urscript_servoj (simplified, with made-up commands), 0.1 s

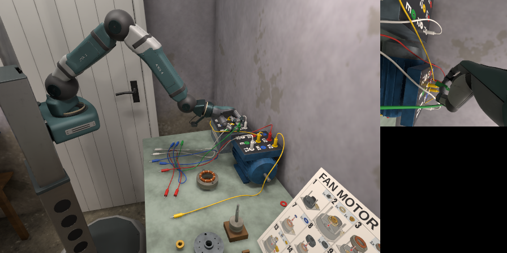R joints 45 46 103 -41 -60, 536 -511 210, 10 -84 -53, 98 -1 19, 0, tips 18 37 106, 19 58 108, 6 45 63. Torso joints 754. Base. Camera -112 -967 657, 56 67 -49, 75 -66 -3
servoj([0.7898, 0.8044, 1.7938, -0.7120, -1.0506])
rq_move(255)
set_thumb([0.018, 0.037, 0.106])
set_index([0.019, 0.058, 0.108])
set_middle([0.006, 0.045, 0.063])
set_torso([0.754])
set_base([0.000, 0.000, 0.0000])

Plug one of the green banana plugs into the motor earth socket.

servoj([0.8166, 0.8660, 1.7017, -0.7219, -1.1948])
rq_move(254)
set_thumb([0.020, 0.052, 0.097])
set_index([0.021, 0.043, 0.099])
set_base([0.000, 0.000, -0.0002])
